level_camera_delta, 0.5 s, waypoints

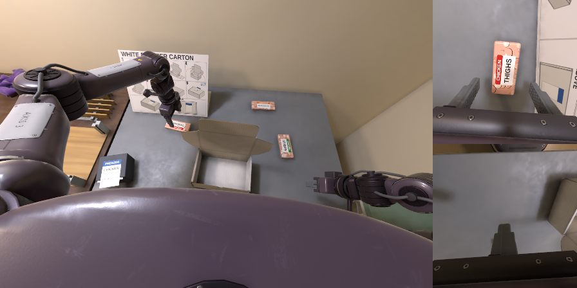R 347 606 140, -23 93 28, -97 -25 2, 0. L -201 645 475, 0 100 1, 26 -1 97, 84. Base. Camera 737, 0 89 45, 100 0 0

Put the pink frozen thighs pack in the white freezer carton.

R500530499500500500500 L500534500 B500500500
